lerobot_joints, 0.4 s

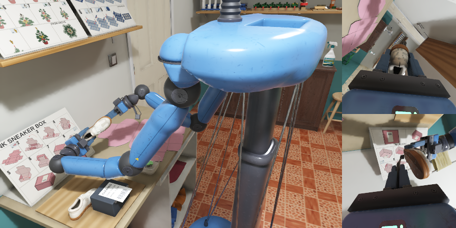R joints -27 19 108 18 -72 -4, 592 118 253, 57 62 -53, -63 75 20, 9. L joints 24 27 63 92 -95 -149, 621 213 201, 32 -95 3, 49 20 85, 45. Torso joints 677. Base. Camera -282 793 807, 51 -73 -46, -83 -56 -3
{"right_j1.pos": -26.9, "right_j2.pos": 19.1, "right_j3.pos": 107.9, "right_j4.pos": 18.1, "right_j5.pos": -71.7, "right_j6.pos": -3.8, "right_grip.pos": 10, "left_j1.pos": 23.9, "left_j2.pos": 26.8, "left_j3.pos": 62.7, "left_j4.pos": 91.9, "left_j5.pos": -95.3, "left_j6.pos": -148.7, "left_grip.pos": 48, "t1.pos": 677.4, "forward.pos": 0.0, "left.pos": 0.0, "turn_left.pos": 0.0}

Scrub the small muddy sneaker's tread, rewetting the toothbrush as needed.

{"right_j1.pos": -26.6, "right_j2.pos": 19.3, "right_j3.pos": 106.9, "right_j4.pos": 19.0, "right_j5.pos": -71.1, "right_j6.pos": -4.3, "right_grip.pos": 0, "left_j1.pos": 23.8, "left_j2.pos": 27.0, "left_j3.pos": 62.3, "left_j4.pos": 92.0, "left_j5.pos": -95.3, "left_j6.pos": -148.8, "left_grip.pos": 38, "t1.pos": 677.4, "forward.pos": 0.0, "left.pos": 0.2, "turn_left.pos": 0.0}
